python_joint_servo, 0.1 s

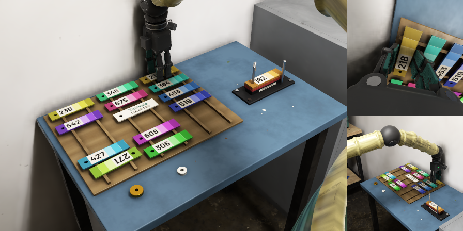R joints 106 32 23 57 -38 -56 100, 920 -517 816, -1 1 -100, -98 21 1, 43. Torso joints 661. Base. Camera 133 187 1500, 55 -53 -64, -71 -70 -3
arm.servo_j([1.843, 0.565, 0.406, 0.987, -0.660, -0.975, 1.752])
arm.gripper.move(0.043)
torso.move(0.661)
base.move(0.000, 0.000, 0.000)

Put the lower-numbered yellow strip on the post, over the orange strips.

arm.servo_j([1.839, 0.563, 0.407, 0.983, -0.658, -0.973, 1.751])
